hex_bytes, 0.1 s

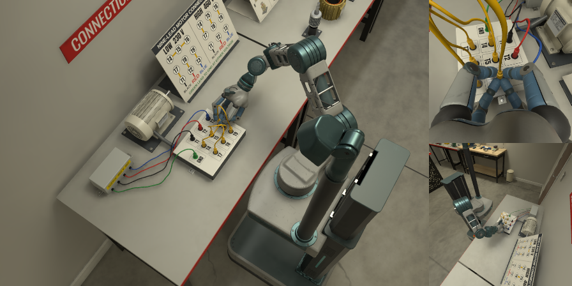R -41 1463 854, -55 68 -49, -13 51 85, 12, tips 0 -20 156, 18 0 156, 0 11 153, -11 0 153. Base. Camera 1539, -4 89 46, 100 5 0

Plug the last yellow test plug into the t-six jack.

7F580A80E7F57FE7F8FFF800800800800800800800800800800800800800800800
